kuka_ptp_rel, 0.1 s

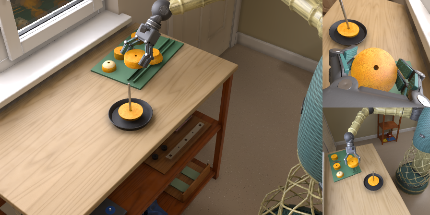R joints 94 49 78 90 121 41 -41, 888 -157 118, 28 66 -70, 92 -40 -1, 99. Torso joints 597. Camera 231 1165 1195, 28 -68 -67, -93 -38 0

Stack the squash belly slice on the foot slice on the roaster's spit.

PTP_REL {A1 1.52, A2 -0.81, A3 -0.58, A4 1.44, A5 -1.07, A6 -0.57, A7 3.01}
GRIP(94.0)
